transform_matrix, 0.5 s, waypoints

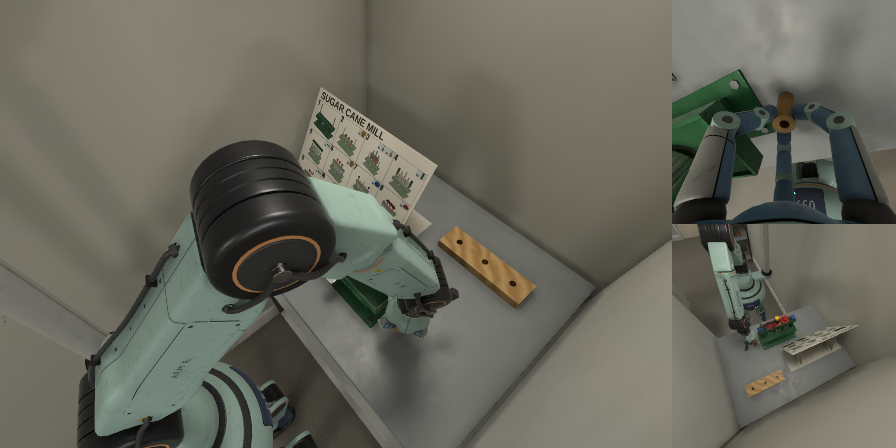R 430 -98 896, 3 12 -99, -81 -59 -9, 19, tips 0 -17 146, 16 9 146, -15 9 146. Base. Camera 193 -245 1659, 32 48 -82, 77 -63 -7
matrix: 0.592 -0.805 0.028 0.430 -0.802 -0.586 0.116 -0.098 -0.077 -0.092 -0.993 0.896; gripper: 0.019; thumb: 0.000 -0.017 0.146; index: 0.016 0.009 0.146; middle: -0.015 0.009 0.146
base: 0.000 0.000 0.000

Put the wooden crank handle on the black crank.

matrix: 0.500 -0.866 0.023 0.433 -0.863 -0.496 0.095 -0.097 -0.071 -0.067 -0.995 1.089; gripper: 0.004; thumb: 0.000 -0.002 0.138; index: -0.004 -0.003 0.134; middle: 0.005 -0.003 0.134
